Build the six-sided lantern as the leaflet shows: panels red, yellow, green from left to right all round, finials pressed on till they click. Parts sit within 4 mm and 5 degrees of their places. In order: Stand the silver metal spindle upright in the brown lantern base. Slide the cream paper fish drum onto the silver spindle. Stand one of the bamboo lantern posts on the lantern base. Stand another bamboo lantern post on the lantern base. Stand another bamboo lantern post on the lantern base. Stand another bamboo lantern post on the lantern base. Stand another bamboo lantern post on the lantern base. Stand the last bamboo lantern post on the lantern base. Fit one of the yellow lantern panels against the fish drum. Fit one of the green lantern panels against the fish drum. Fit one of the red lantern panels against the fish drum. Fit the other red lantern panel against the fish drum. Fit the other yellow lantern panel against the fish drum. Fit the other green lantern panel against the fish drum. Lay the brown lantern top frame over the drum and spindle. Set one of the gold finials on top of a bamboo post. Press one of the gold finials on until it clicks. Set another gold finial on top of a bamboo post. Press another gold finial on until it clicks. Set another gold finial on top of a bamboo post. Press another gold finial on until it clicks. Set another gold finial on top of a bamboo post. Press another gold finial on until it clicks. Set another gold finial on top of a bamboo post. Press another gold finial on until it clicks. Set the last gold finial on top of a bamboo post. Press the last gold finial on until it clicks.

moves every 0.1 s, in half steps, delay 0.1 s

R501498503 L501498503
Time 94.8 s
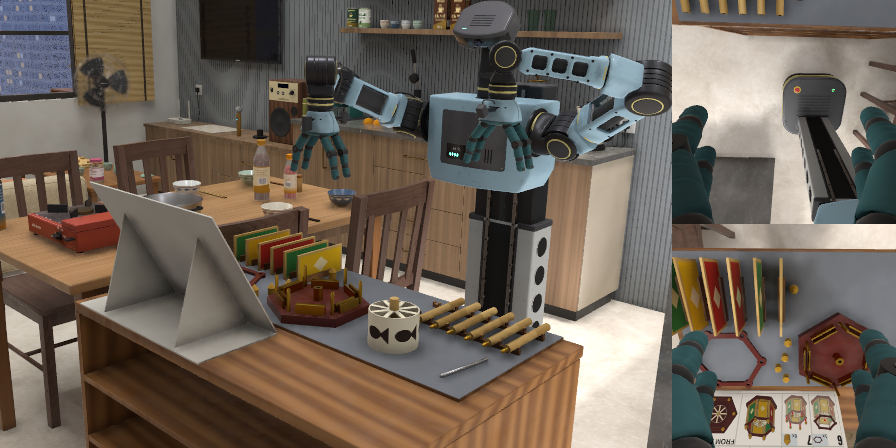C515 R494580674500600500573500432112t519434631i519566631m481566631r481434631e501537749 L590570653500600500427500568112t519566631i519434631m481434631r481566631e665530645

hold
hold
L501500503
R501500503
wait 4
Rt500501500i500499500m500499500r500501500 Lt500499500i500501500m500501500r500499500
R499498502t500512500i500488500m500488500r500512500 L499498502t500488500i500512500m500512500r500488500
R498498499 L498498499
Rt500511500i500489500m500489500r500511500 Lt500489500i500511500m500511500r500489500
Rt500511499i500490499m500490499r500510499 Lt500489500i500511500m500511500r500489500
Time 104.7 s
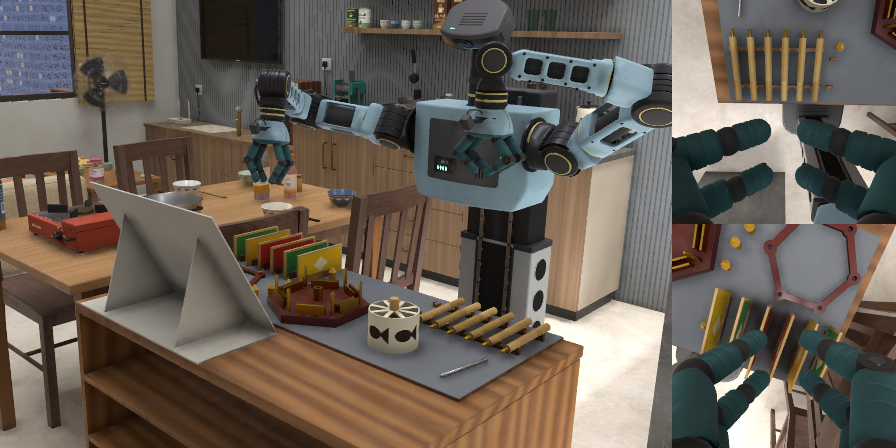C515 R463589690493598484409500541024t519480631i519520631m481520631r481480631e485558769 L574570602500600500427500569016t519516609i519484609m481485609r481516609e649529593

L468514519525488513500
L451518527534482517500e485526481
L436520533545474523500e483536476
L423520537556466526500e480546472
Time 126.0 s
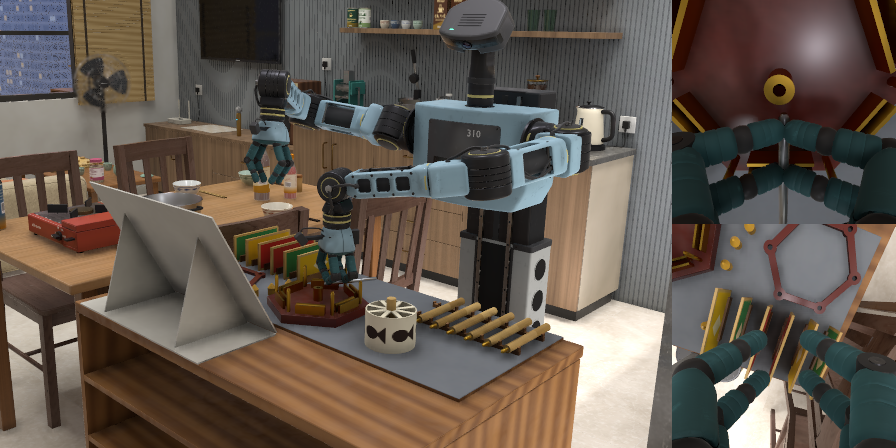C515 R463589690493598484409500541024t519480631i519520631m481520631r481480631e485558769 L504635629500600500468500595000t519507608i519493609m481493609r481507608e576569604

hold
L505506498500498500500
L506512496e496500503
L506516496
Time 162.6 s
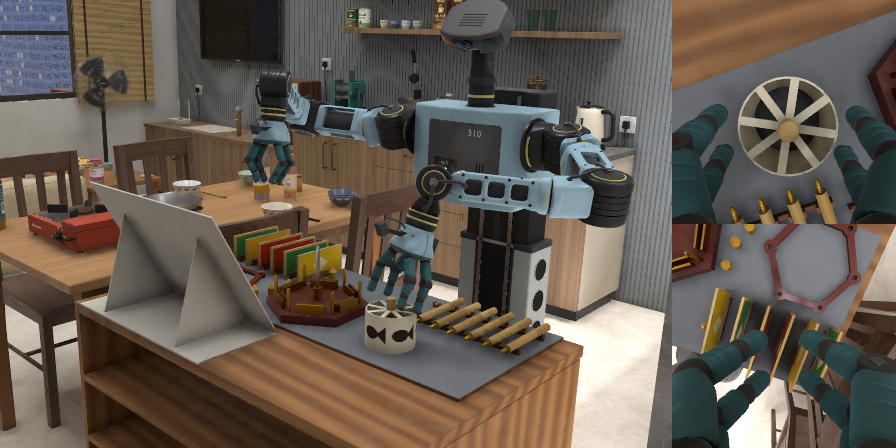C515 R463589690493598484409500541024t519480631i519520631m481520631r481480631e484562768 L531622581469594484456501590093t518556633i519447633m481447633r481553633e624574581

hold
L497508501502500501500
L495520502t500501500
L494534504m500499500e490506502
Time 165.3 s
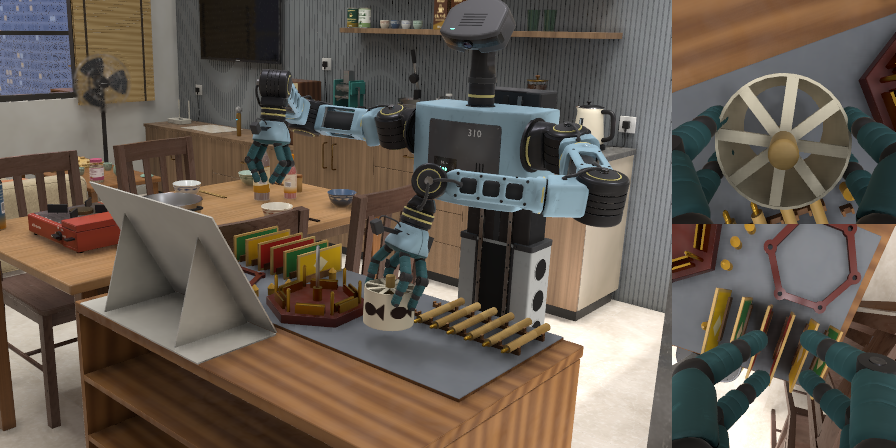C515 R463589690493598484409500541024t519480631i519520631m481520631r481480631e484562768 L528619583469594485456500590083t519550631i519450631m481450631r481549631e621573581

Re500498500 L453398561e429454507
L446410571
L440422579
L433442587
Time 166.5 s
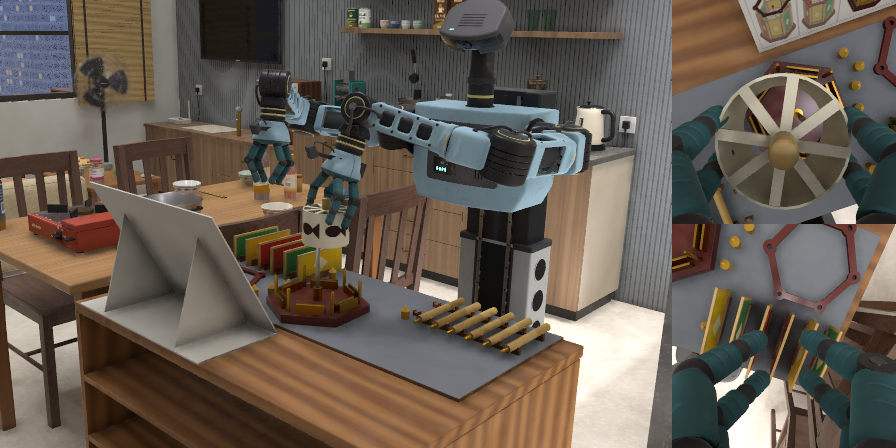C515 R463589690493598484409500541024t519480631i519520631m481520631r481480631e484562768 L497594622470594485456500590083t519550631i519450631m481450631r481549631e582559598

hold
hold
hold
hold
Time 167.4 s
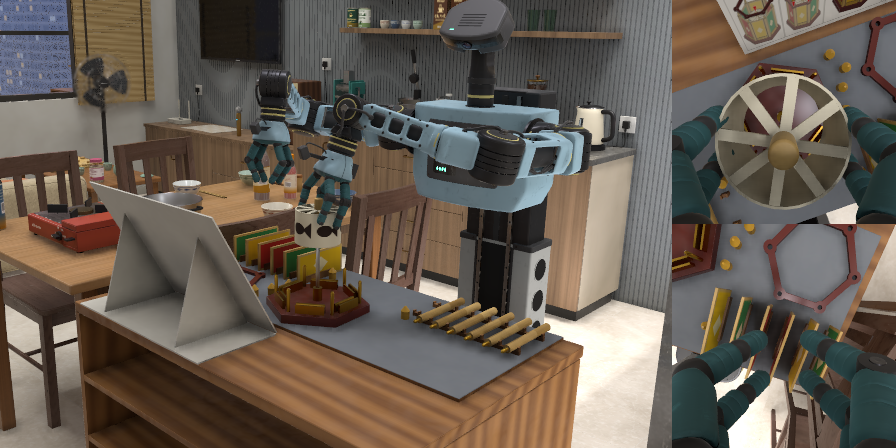C515 R463589690493598484409500541024t519480631i519520631m481520631r481480631e484562768 L494595625470594486457499590083t519550631i519450631m481450631r481549631e579560601

L502524501501500498500
L504530500
L504538500
L504544500
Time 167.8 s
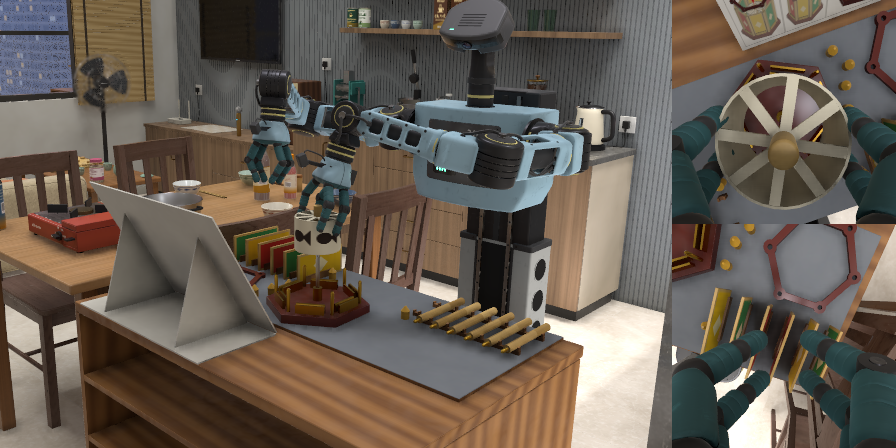C515 R463589690493598484409500541024t519480631i519520631m481520631r481480631e484562768 L494599625471595487456499590083t519550631i519450631m481450631r481549631e578561601

L502546501e504516497
L504546502
L504544500
L504542500
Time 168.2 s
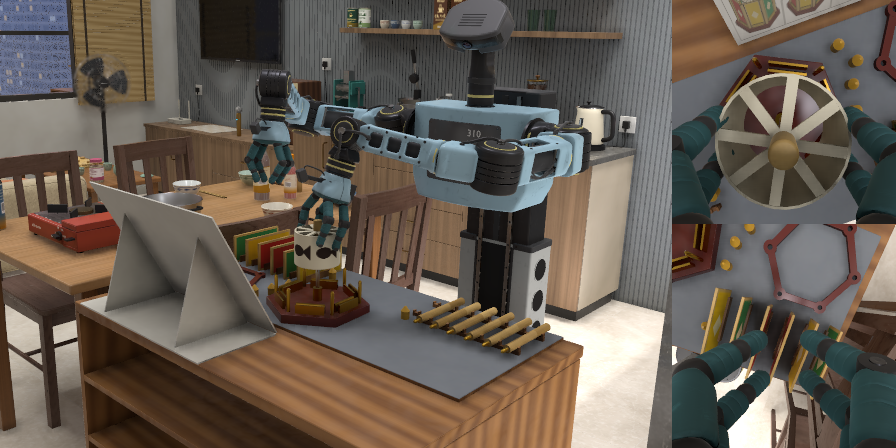C515 R463589690493598484409500541024t519480631i519520631m481520631r481480631e484562768 L494607626471595487456499590083t519550631i519450631m481450631r481549631e579564600

L503536499
L504530500
hold
hold
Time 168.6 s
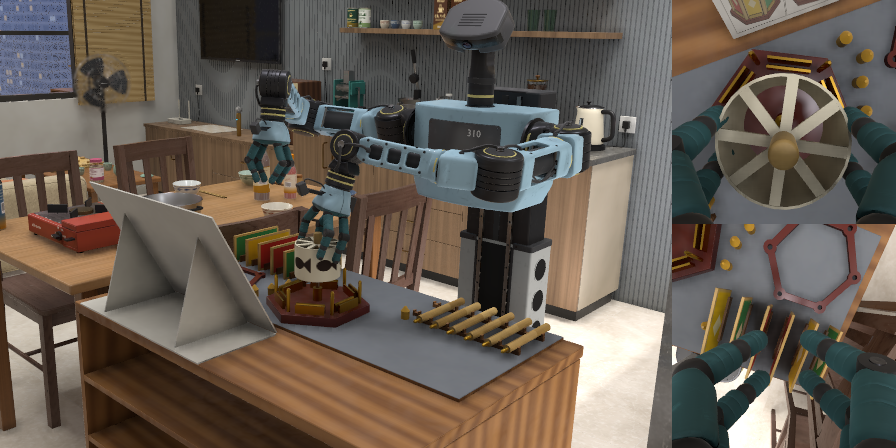C515 R463589690493598484409500541024t519480631i519520631m481520631r481480631e484562768 L494614625471595487456499590083t519550631i519450631m481450631r481549631e579568600

L502500501
hold
hold
hold
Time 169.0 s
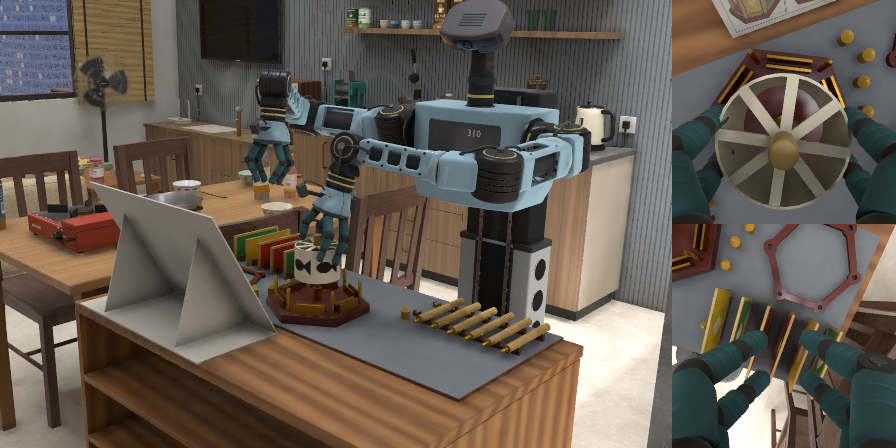C515 R463589690493598484409500541024t519480631i519520631m481520631r481480631e484562768 L494614625471595487456499590083t519550631i519450631m481450631r481549631e579568600

L504502500t500497501i500506501m500506501r500494501
Lt500501500i500499500m500499500r500499500
L504502500t500502500i500498500m500498500r500502500
Lt500504500i500496500m500496500r500504500
L502500501t500510500i500490500m500490500r500511500
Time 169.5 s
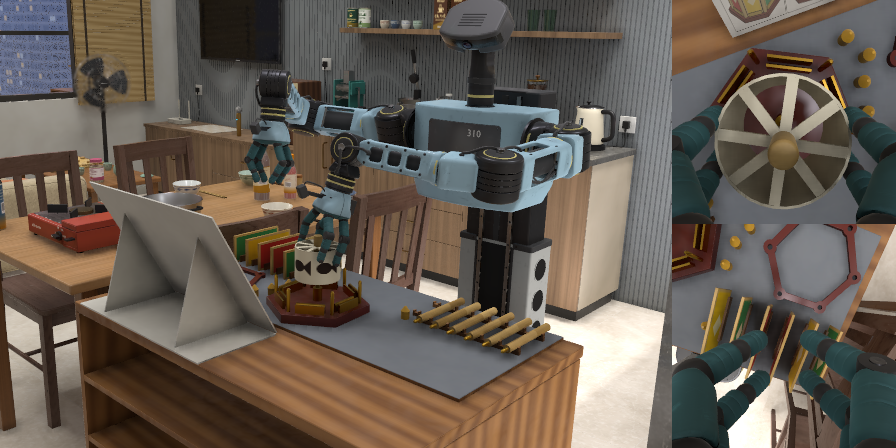C515 R463589690493598484409500541024t519480631i519520631m481520631r481480631e484562768 L494615625471595487456499590087t519551631i519448631m481448631r481550631e580568600

L502496501t500511500i500490500m500490500r500511500
L502482501t500506500i500494500m500494500r500507500
R505498498 L504462500
R514502485499498502500 L505438498
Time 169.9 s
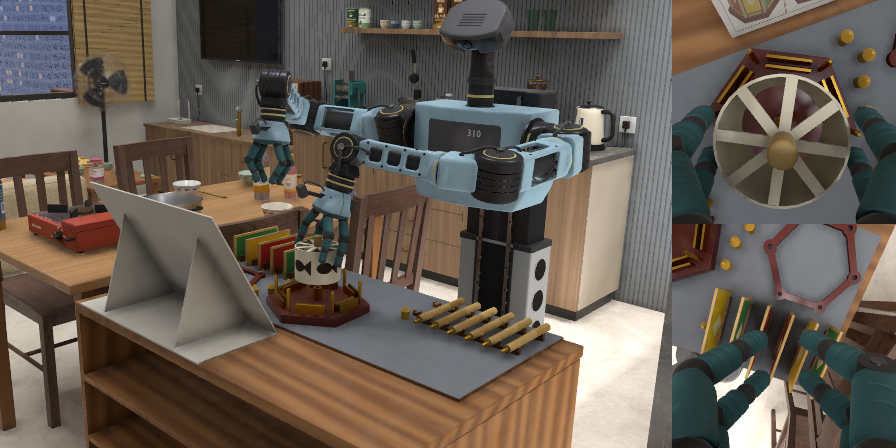C515 R463589690493598484409500541024t519480631i519520631m481520631r481480631e484562768 L494614625471595487456499590107t519562631i519439631m481439631r481561631e579568600

R529506465496498503500 L513424493
R548512437495498502500 L532426481
R564516414492498503500e468516439 L558442465501500498500e541474467
R575520397492496503500e464520421 L583460448502500496500e565484452
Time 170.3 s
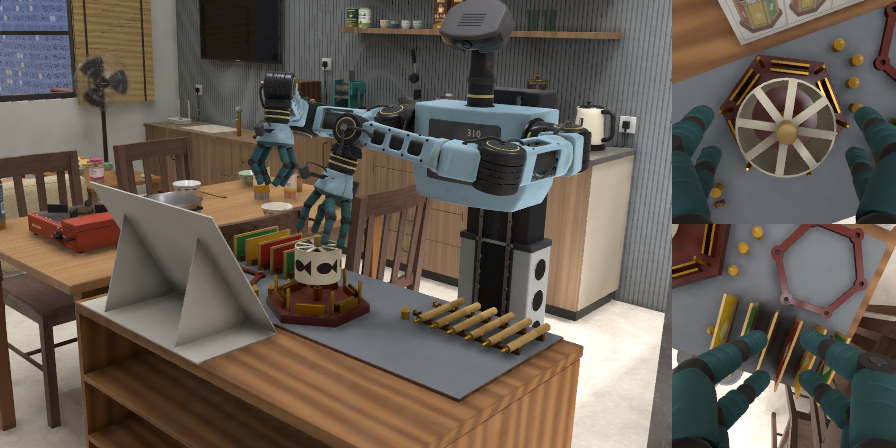C515 R466590685492598483408500540024t519480631i519520631m481520631r481480631e482563765 L496603625471595487456499590107t519561631i519439631m481439631r481561631e580564599

R581520389491494504500e464520408 L600476436503500495500e584494444
R584520388489494504500 L611484431e592502443
R584520388489496504500 L614488430501500494500e600504448
R584520388489496504500 L616488431501500494500e607506453
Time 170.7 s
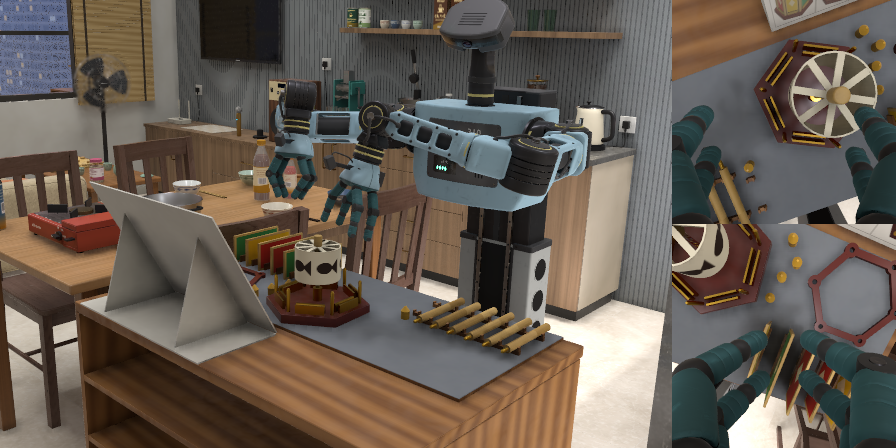C515 R479594667491597478407500538024t519480631i519520631m481520631r481480631e476567750 L510598615472595488457499590107t519561631i519439631m481439631r481561631e593562589

R584520388488496505500 L616490431502500492500e607504462
R585522386488496505500 L617490429e612504469
R585520386489496504500 L617490429504500493500e614502479
R586522389489496504500 L615490428e617500485
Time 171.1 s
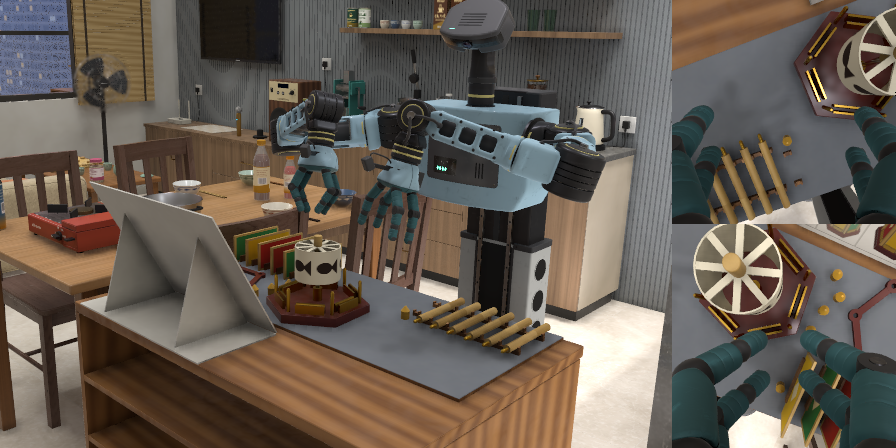C515 R492597648489596473407499536024t519480631i519520631m481520631r481480631e474571730 L529596603474596488457499590107t519561631i519439631m481439631r481561631e612563582

R586524391489496504500 L614490430504500493500
R588532397493500501500 L614490430
R590540402496504500500 L616490431502498492500
R593554410502510496500 L614488430
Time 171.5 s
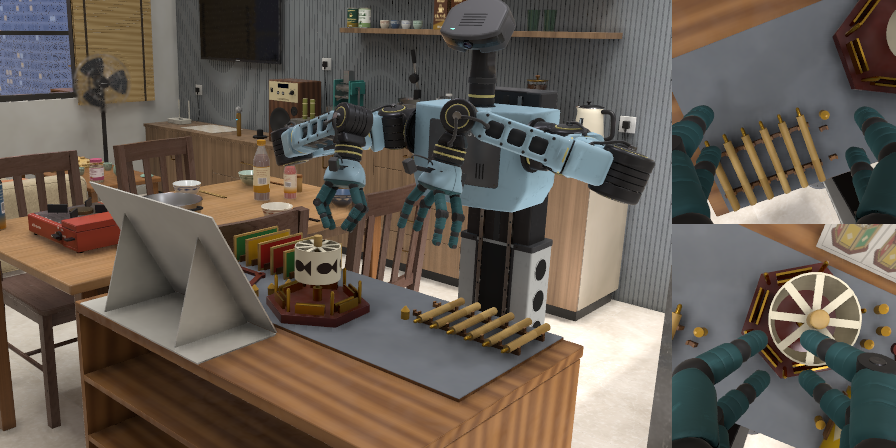C515 R506602628488594468406500534024t519480631i519520631m481520631r481480631e477573709 L548594590477597490457499590107t519561631i519439631m481439631r481561631e633563581

R594564420505516494500 L613488432502500492500
R597576437512522490500e571526404 L613488432
R597584450517528488500e575526415 L613488432501500494500
R596588466522532487500 L613488432501500494500
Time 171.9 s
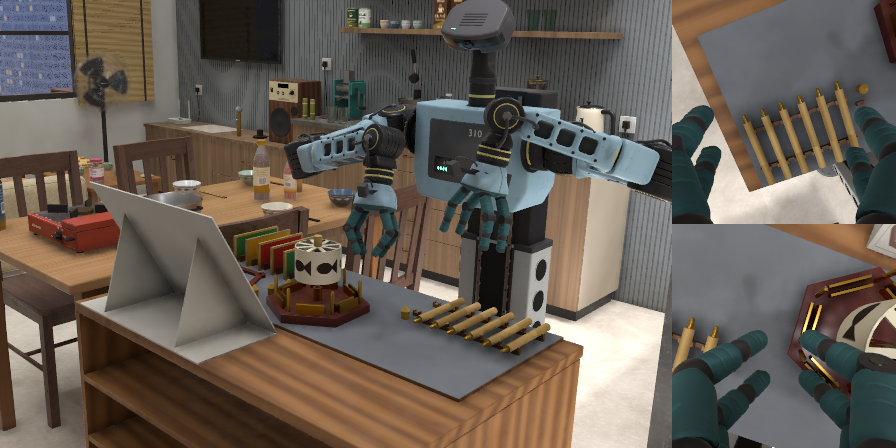C515 R522612614489596473409501542024t519480631i519520631m481520631r481480631e487577691 L567592578479597491457499590107t519561631i519439631m481439631r481561631e651563585

R596588475524534483500 L612488434501500494500
R593584480524536483500 L609488436503500495500
R590578483524534483500 L601488439503498495500
R576564487520528488500 L583490450
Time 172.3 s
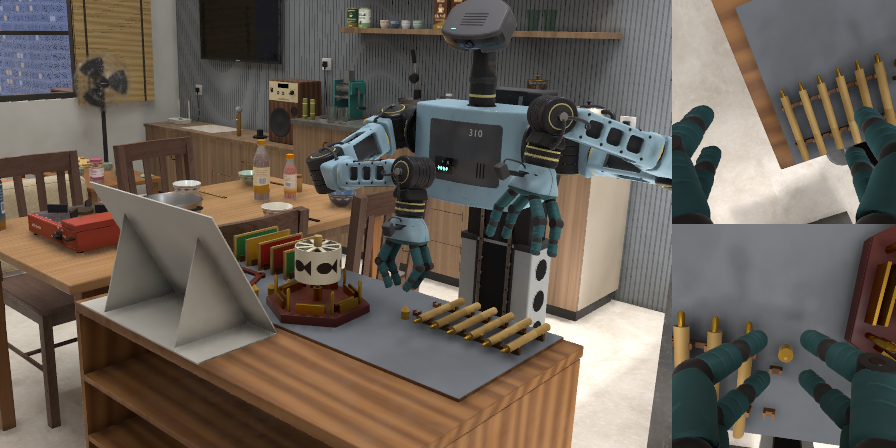C515 R539627608494599489419501559024t519480631i519520631m481520631r481480631e501582679 L586590566482598492457499590107t519561631i519439631m481439631r481561631e665561592

R556546490514520489500 L560492465500500496500
R533526497508512493500 L534494481
L514496494
hold
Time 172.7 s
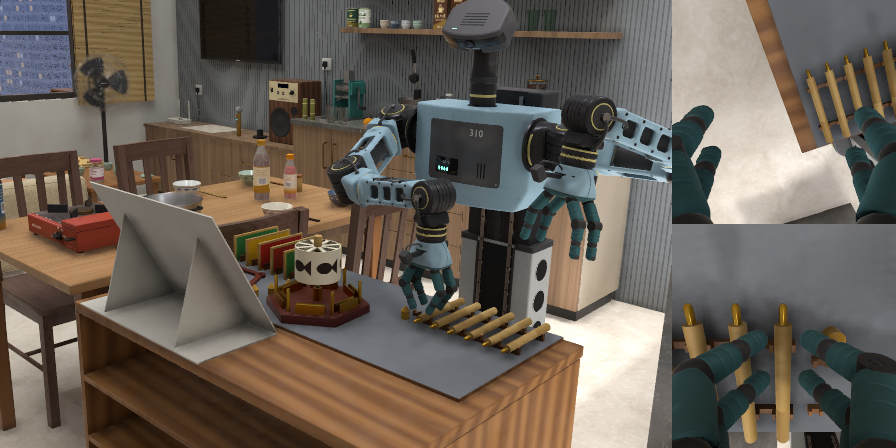C515 R550636606499600500428500569024t519480631i519520631m481520631r481480631e512586673 L598589559484598493457499590107t519561631i519439631m481439631r481561631e671560596

hold
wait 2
R498500504
R496500504 L497498505
hold
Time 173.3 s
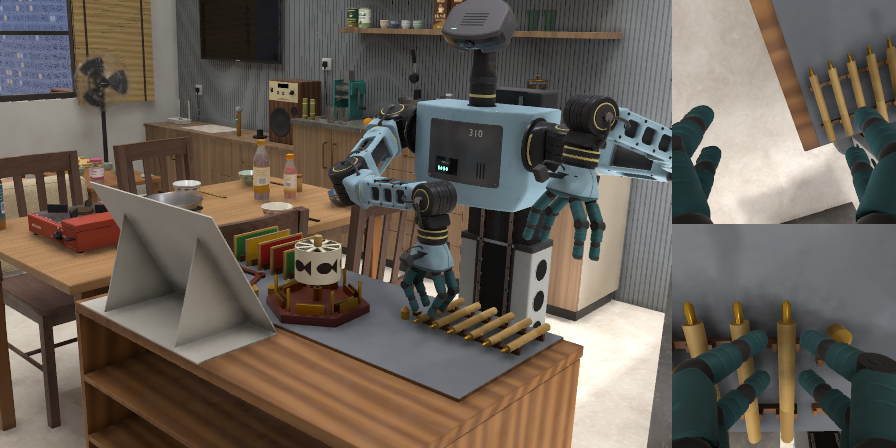C515 R550636606500600500428500570024t519480631i519520631m481520631r481480631e513586673 L598589558484599493457499590107t519561631i519439631m481439631r481561631e671560596

hold
hold
hold
R501508503
R499518502499500502500
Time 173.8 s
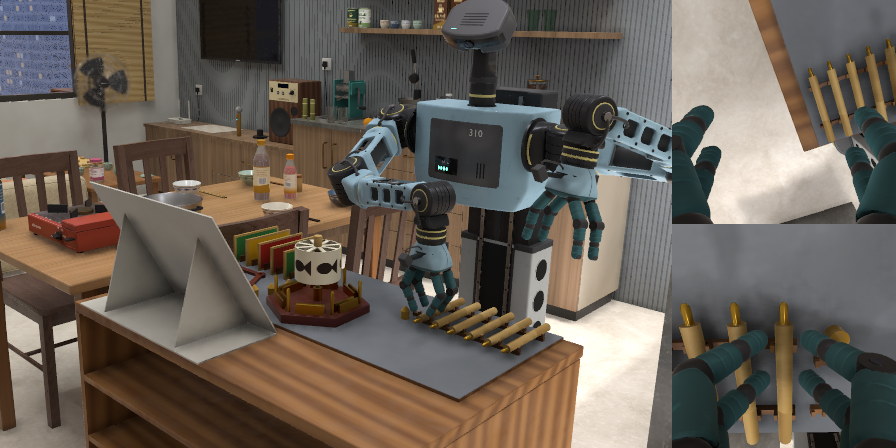C515 R550636606500600500428500570024t519480631i519520631m481520631r481480631e512586673 L598589559484599493457499590107t519561631i519439631m481439631r481561631e671560596

R499524502
R497524501
hold
R498508504
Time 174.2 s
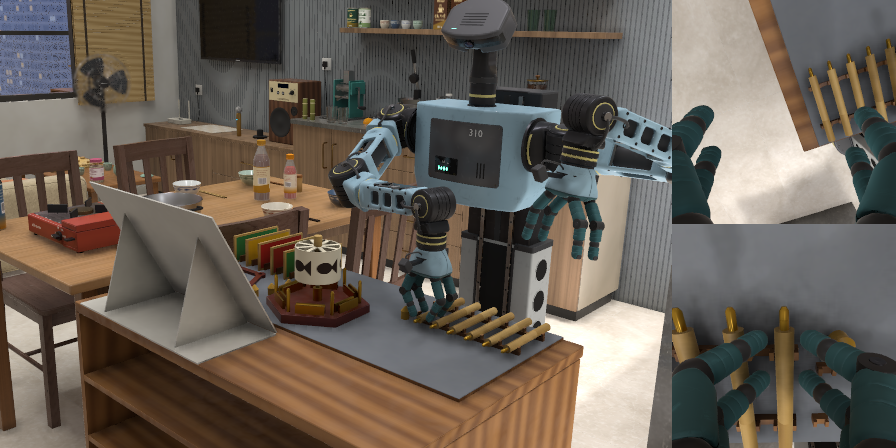C515 R550640606499600500428500570024t519480631i519520631m481520631r481480631e513588673 L598589559484599493457499590107t519561631i519439631m481439631r481561631e671560596

hold
hold
hold
Rt500505500i500495500m500495500r500505500
R502498505
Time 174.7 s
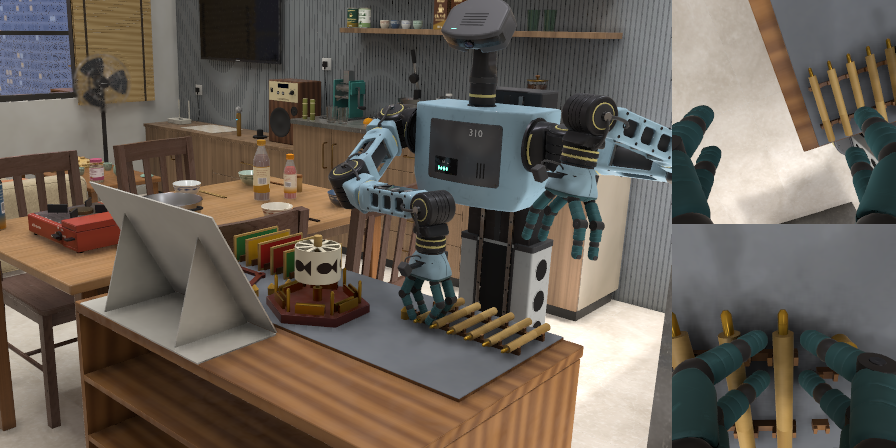C515 R549641606499600500428500570024t519480631i519520631m481520631r481480631e513588674 L598589559484599493457499590107t519561631i519439631m481439631r481561631e671560596

Rt500505500i500495500m500495500r500505500
Rt500505500i500495500m500495500r500505500
Rt500501500i500495500m500495500r500505500
R501496503t500501500i500499500m500499500r500501500
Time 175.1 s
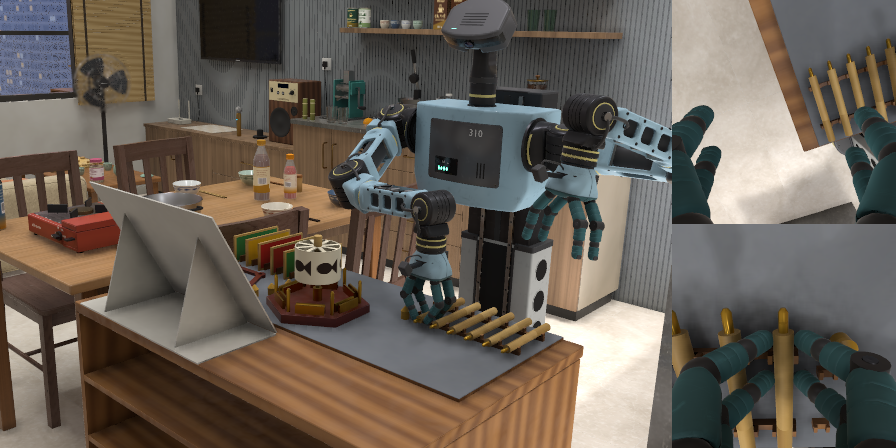C515 R550641606499600500428500570013t519485632i519515631m481515631r481485631e513588674 L598589559484599493457499590107t519561631i519439631m481439631r481561631e671560596

R501480503t500506498i500492497m500492497r500508497
R499464502500498500500t500511495i500485493m500485493r500515493
R496456498496492503500t500514493i500480490m500480490r500520490e492474494
R492458494492484507500
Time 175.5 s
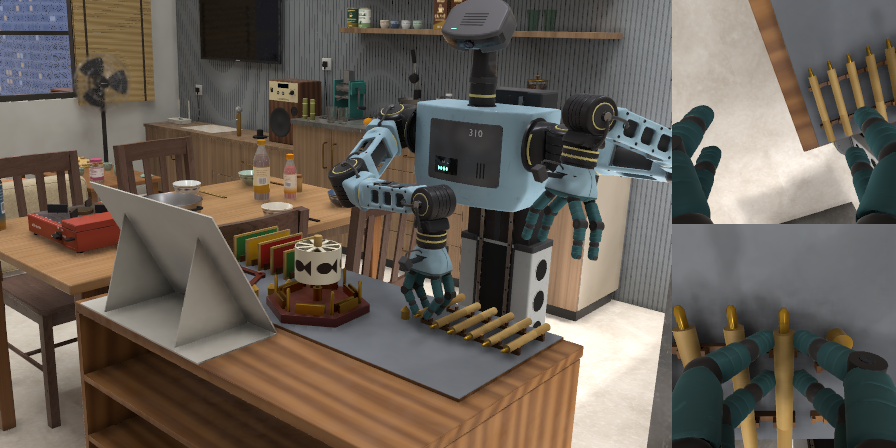C515 R550637606499600500428500569010t519487631i519514631m481514631r481487631e513587673 L598589559484599493457499590107t519561631i519439631m481439631r481561631e671560596

R487458487486474511500t500512495
R480456481483468512500
R473446477481464515500
R465434476480462517500
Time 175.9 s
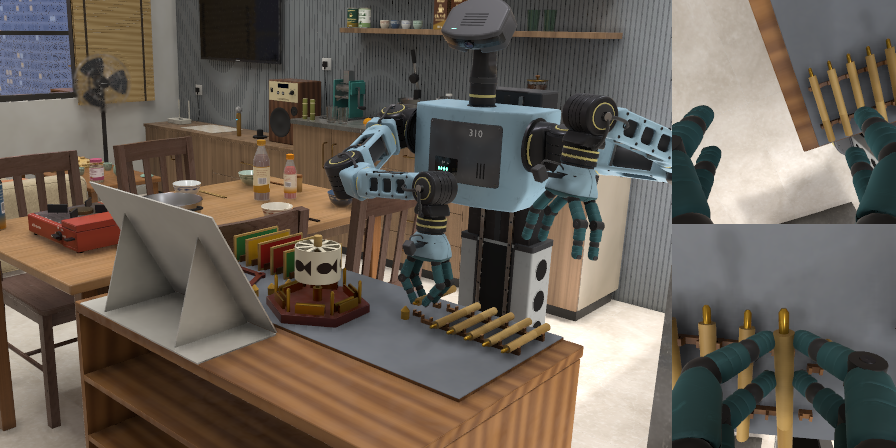C515 R547630603494599491418500558010t519487630i519513631m481513631r481487631e510583673 L598589559484599493457499590107t519561631i519439631m481439631r481561631e671560596

R455418477479462519500
R446404477478464520500
R437394479478468520500e462442512
R431388481481472520500e463440515
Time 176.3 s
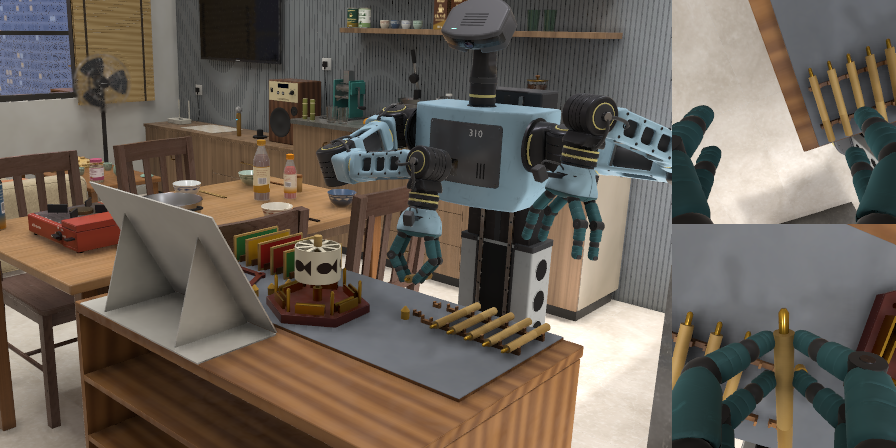C515 R539616598487596477408496539010t519487630i519513631m481513631r481487631e505576674 L598589559484599493457499590107t519561631i519439631m481439631r481561631e671560596

R429384486482476518500e464440518
R429384489485480517500e468442519
R428384491486484515500
R428384491486484515500
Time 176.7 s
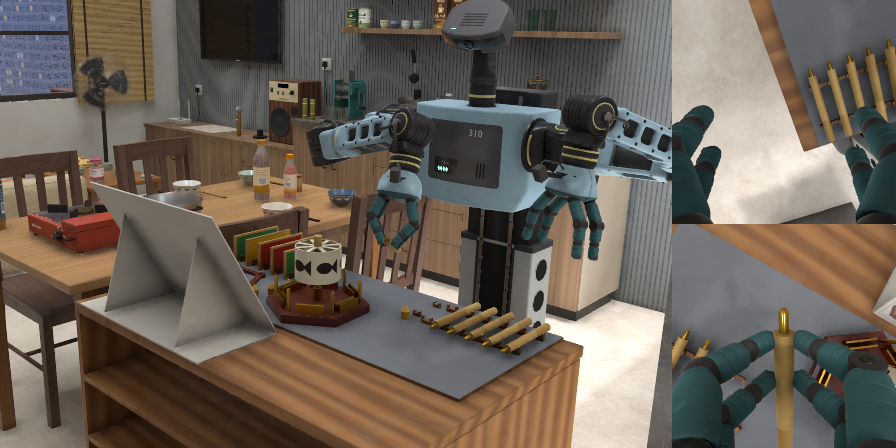C515 R527597595481592465404490526010t519487630i519513631m481513631r481487631e499566677 L598589559484599493457499590107t519561631i519439631m481439631r481561631e671561596

R428384492482484513500
R427384494478482512500
R425388498473480509500
R426394500470478507500e457476550
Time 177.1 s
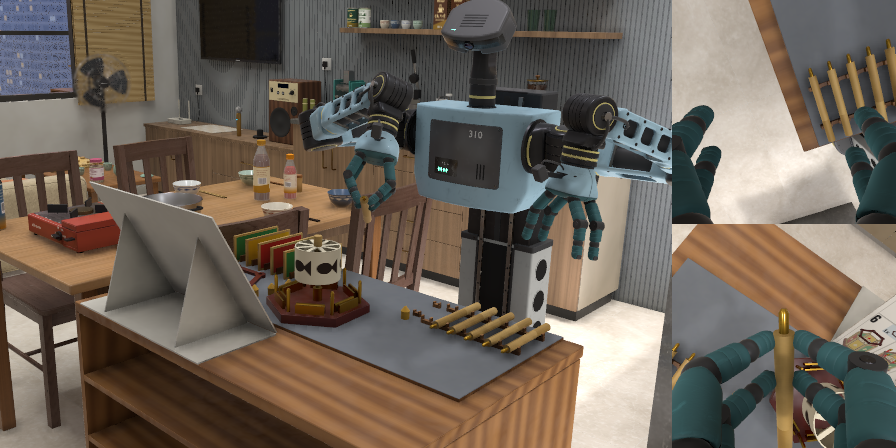C515 R515577593478586454403485518010t519487630i519513631m481513631r481487631e494558681 L598589559484599493457499590107t519561631i519439631m481439631r481561631e671561596

R431410508464478500500
R442428513462478494500
R453452521461478489500
R462468526461478485500
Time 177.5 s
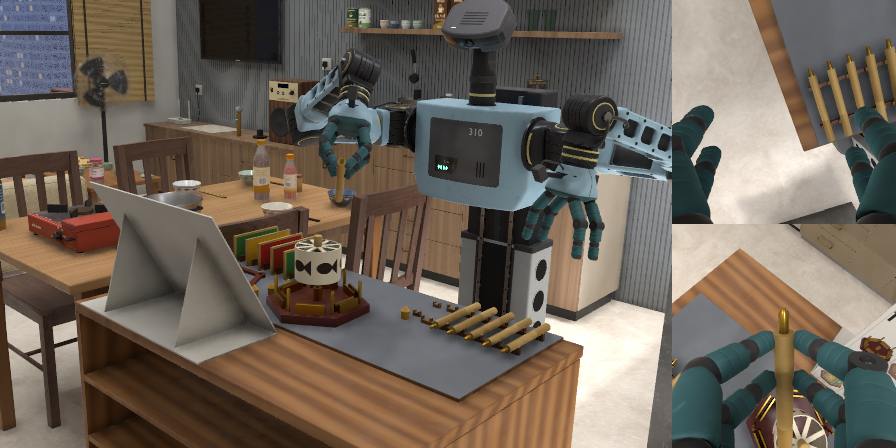C515 R504562594486575435401488508010t519487630i519513631m481513631r481487631e486556690 L598589559484599493457499590107t519561631i519439631m481439631r481561631e671560596

R470480532462478483500
R474484538462480478500
R476486548462480478500
R472488555462480478500
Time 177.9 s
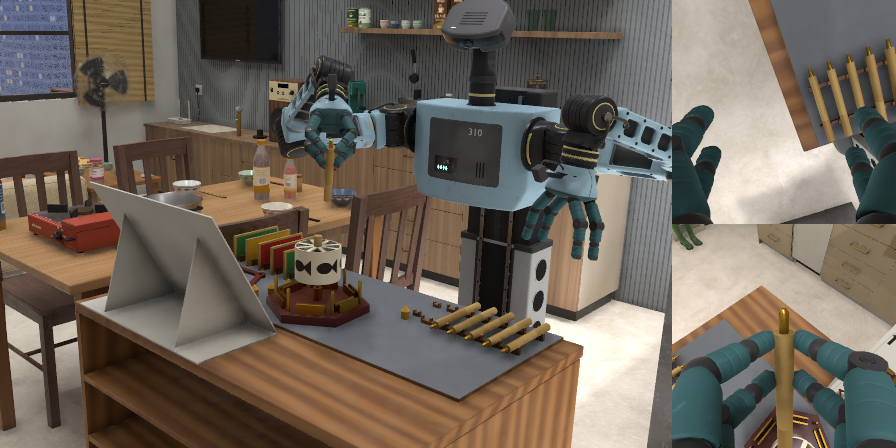C515 R499558598502559419400499497010t519487630i519513631m481513631r481487631e479565703 L598589559484599493457499590107t519561631i519439631m481439631r481561631e671560596

R467494566463480481500
R461500577462480483500
R452512590461480485500e497560635
R445522604460482486500e510556649
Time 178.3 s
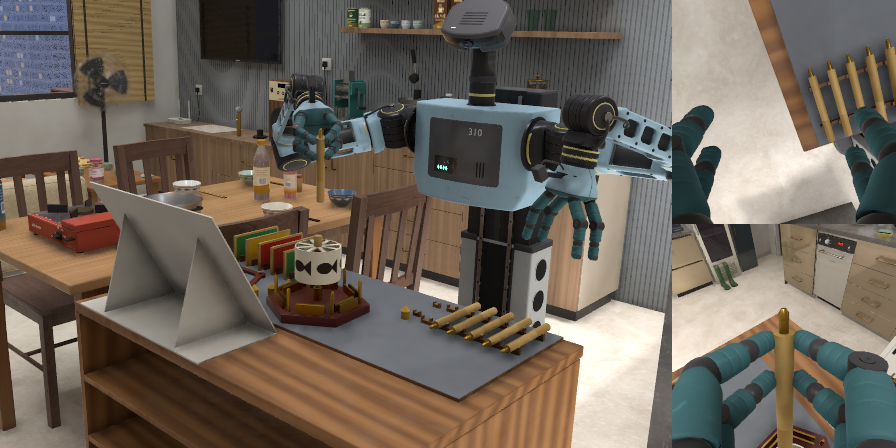C515 R494557609517538409401507484010t519487630i519513631m481513631r481487631e475576720 L598589559484599493457499590107t519561631i519439631m481439631r481561631e671560596

R439536611462484490500
R437546611466488496500
R438562605469492500500
R440574591472498502500
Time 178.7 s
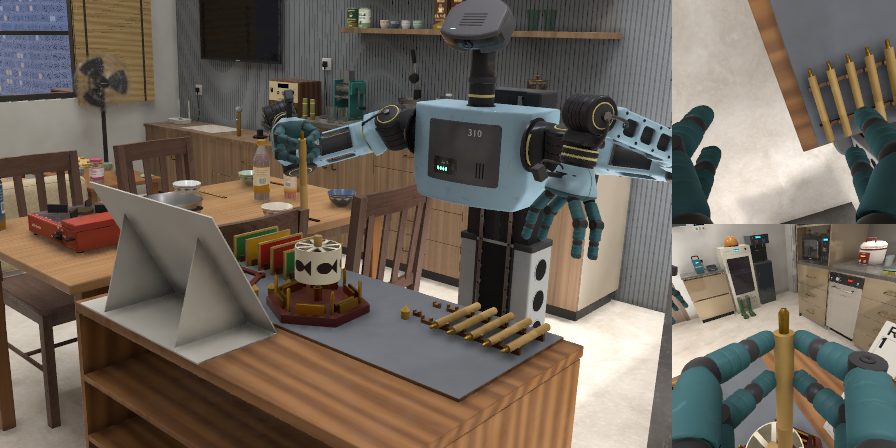C515 R484563627527517405404507474010t519487630i519513631m481513631r481487631e478585745 L598589559484599493457499590107t519561631i519439631m481439631r481561631e671560596

R446594558477506502500t500511496
R453612521480516503500
R463622488485522503500
R474618471489526504500
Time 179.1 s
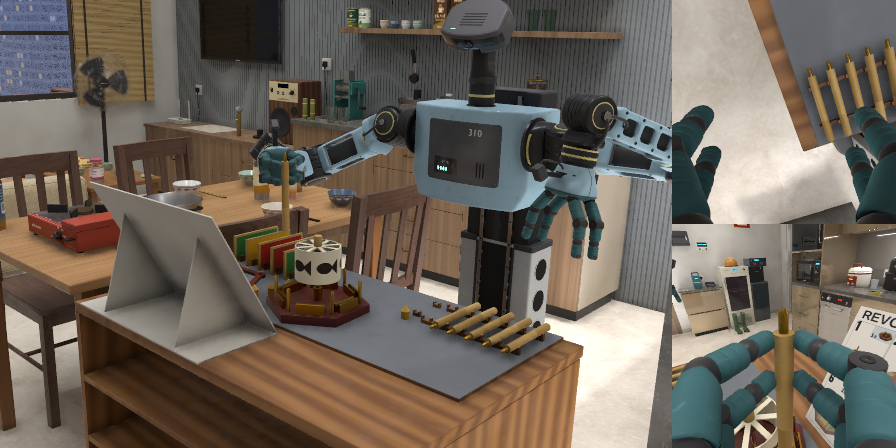C515 R475578636522504403402502478010t519487630i519513631m481513631r481487631e488594759 L598589559484599493457499590107t519561631i519439631m481439631r481561631e671560596

R485598472492522503500
R492574480
R498546490
R499522497500504500500
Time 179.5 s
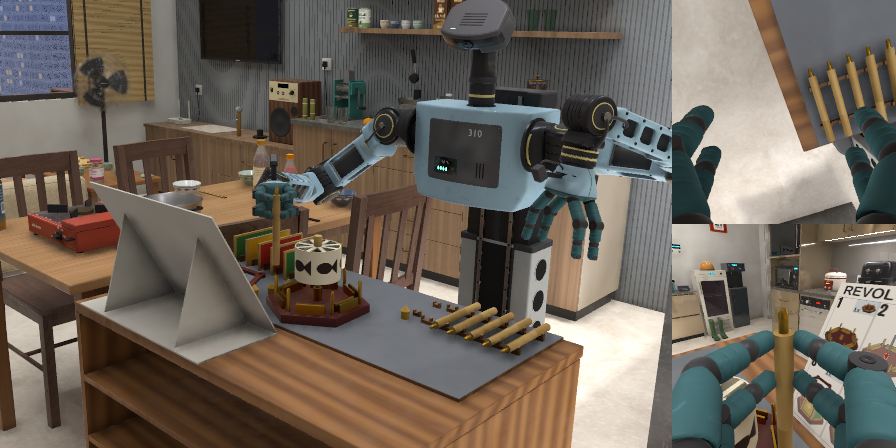C515 R472594631511500401401499489010t519487630i519513631m481513631r481487631e495606756 L598589559484599493457500590107t519561631i519439631m481439631r481561631e671560596

hold
hold
hold
R502500501501500498500
R501502498502500496500
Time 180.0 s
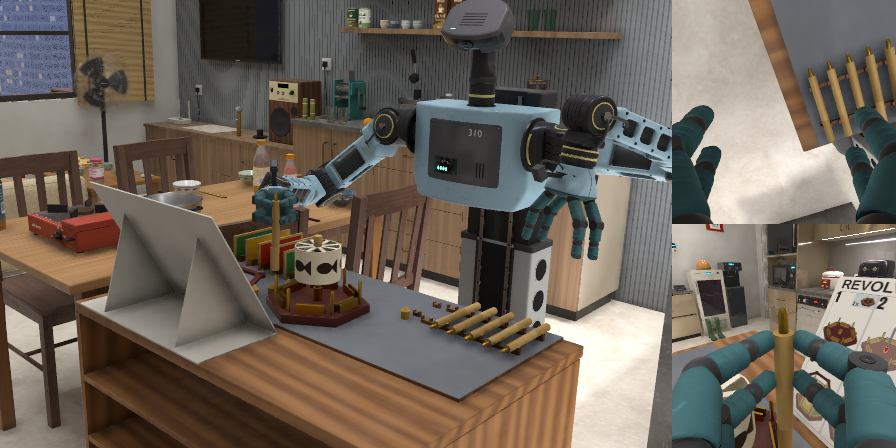C515 R472595631510500400401499490010t519487630i519513631m481513631r481487631e496607755 L598589559484599493457500590107t519561631i519439631m481439631r481561631e671560596

hold
hold
R502506501
R502514501
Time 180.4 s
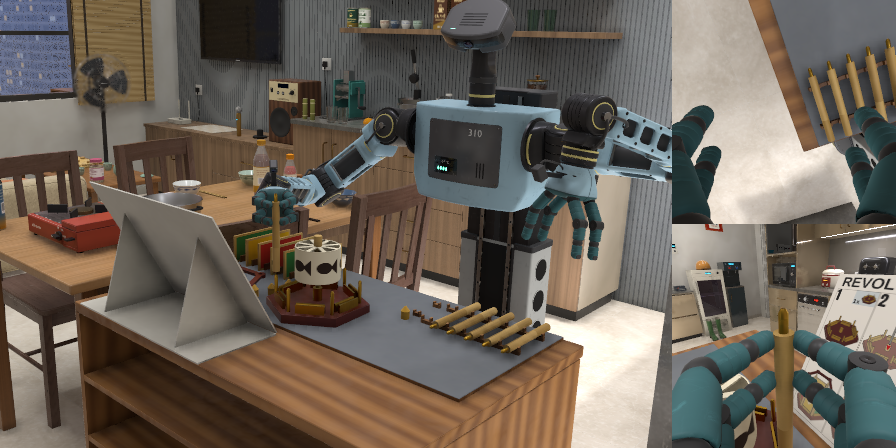C515 R472596630510500401401501490010t519487630i519513631m481513631r481487631e495607755 L598589559484599493457500590107t519561631i519439631m481439631r481561631e671560596

R501524503
R501530503
R501542503
R502554501
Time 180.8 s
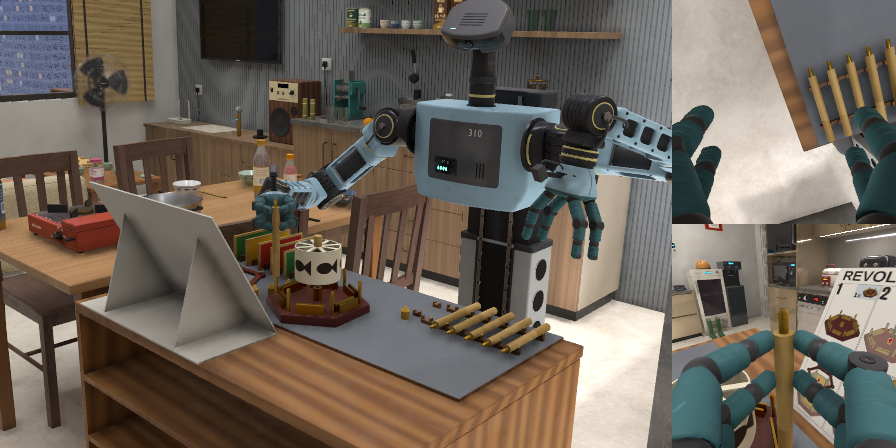C515 R471599630510500400400501490010t519487630i519513631m481513631r481487631e497609755 L598589559484599493457500590107t519561631i519439631m481439631r481561631e671560596

R501556503
R501550503
R501532503
hold
